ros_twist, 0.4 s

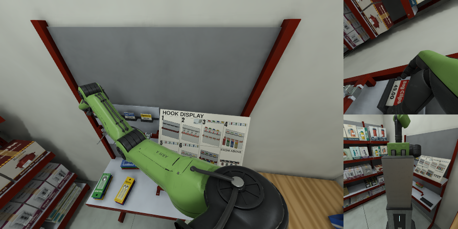R 783 -120 532, 31 -36 -88, 78 62 2, 43, tips 15 7 124, 14 86 126, 6 43 73, -10 41 65. Base. Head -44 38. Camera 112 -61 926, 56 -55 -62, -70 -71 0

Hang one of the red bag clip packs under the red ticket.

twist: {linear: {x: -0.023, y: 0.028, z: 0.063}, angular: {x: 0.05, y: 0.00, z: 0.03}}
gripper: {position: 0.046}
thumb: {thumb_x: 0.001, thumb_y: 0.001, thumb_z: 0.000}
index: {index_x: 0.002, index_y: 0.003, index_z: 0.000}
middle: {middle_x: 0.000, middle_y: 0.000, middle_z: 0.002}
ring: {ring_x: 0.000, ring_y: 0.000, ring_z: 0.000}
cmd_vel: {linear: {x: 0.000, y: 0.000}, angular: {z: 0.000}}
head: {pan: 0.00, tilt: 0.00}
